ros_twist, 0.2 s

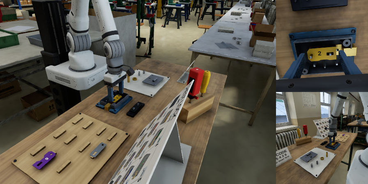R 415 -148 39, 0 0 -100, -1 -100 0, 69. Base. Camera 843 -729 490, -40 75 -52, 87 48 2

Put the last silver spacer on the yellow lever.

twist: {linear: {x: 0.047, y: -0.100, z: 0.097}, angular: {x: 0.00, y: 0.00, z: 0.00}}
gripper: {position: 0.069}
cmd_vel: {linear: {x: 0.000, y: 0.000}, angular: {z: 0.00}}
